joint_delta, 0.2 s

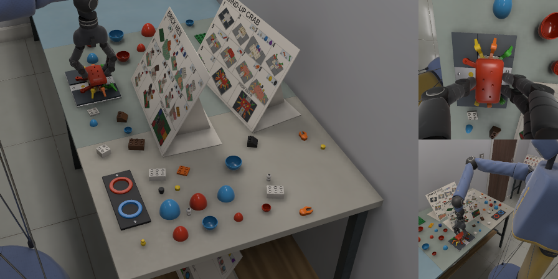R joints 89 14 -115 109 -66 -9 -150, 594 46 861, -1 0 -100, 90 -44 -1, 51, tips 0 -36 176, 15 37 178, -15 38 178. Torso joints 820. Base. Camera -355 -1361 1999, 55 51 -66, 68 -73 1

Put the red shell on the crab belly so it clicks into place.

R496501497505506483502485t500513497i500491498m500490498 B500500500
